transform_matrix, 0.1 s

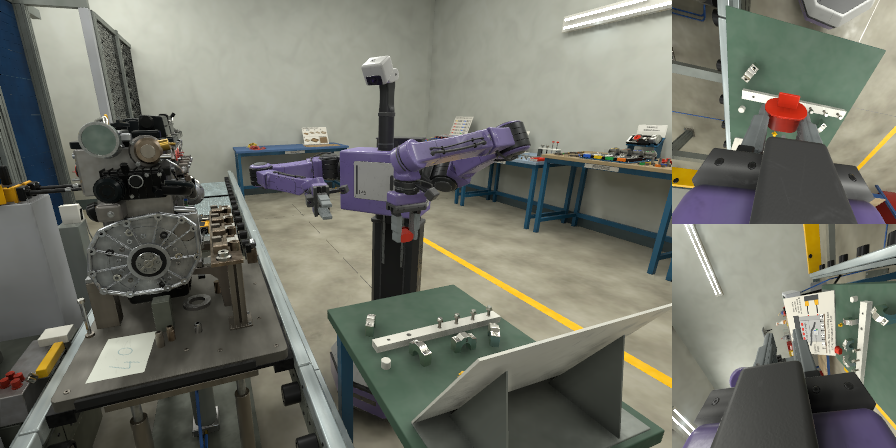R 527 22 314, 72 68 -10, -9 -6 -99, 26. L 490 248 264, 0 0 -100, -79 62 0, 41. Base. Camera 1359 552 587, -82 -49 -30, -51 86 -2
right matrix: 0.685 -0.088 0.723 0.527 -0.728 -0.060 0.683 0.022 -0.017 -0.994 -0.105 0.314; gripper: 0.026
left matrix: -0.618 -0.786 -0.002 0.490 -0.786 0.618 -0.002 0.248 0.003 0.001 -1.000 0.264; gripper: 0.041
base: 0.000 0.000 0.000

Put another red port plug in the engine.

right matrix: 0.791 -0.084 0.607 0.492 -0.612 -0.099 0.784 0.102 -0.006 -0.991 -0.130 0.297
left matrix: -0.517 -0.856 -0.002 0.497 -0.856 0.517 -0.002 0.244 0.003 0.001 -1.000 0.267; gripper: 0.031
